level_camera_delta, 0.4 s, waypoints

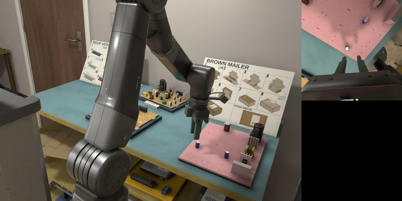R 181 476 781, -1 100 0, 11 0 -99, 33. Base. Camera 568, 1 41 91, 100 -3 0

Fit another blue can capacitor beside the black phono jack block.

R619515456500457500500 B500500500
